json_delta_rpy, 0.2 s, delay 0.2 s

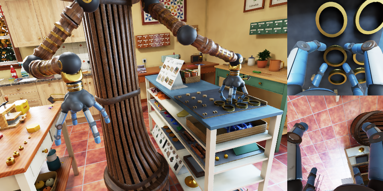R 376 -508 154, 0 0 -100, 0 100 0, 195, tips 0 -110 179, 109 0 179, 0 109 179, -109 0 179. L 602 472 29, 0 0 -100, 98 19 0, 79, tips 0 49 179, 49 0 178, 0 -49 179, -49 0 179. Base. Camera 1030 -733 505, -71 62 -33, 68 73 -9

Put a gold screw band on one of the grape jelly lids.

{"left": {"grip": 0.39, "thumb": {"thumb_x": 0.0, "thumb_y": -1.3, "thumb_z": 0.1}, "index": {"index_x": -2.2, "index_y": 0.0, "index_z": 0.1}, "middle": {"middle_x": 0.0, "middle_y": 1.2, "middle_z": 0.1}, "ring": {"ring_x": 3.1, "ring_y": 0.0, "ring_z": 0.1}}}
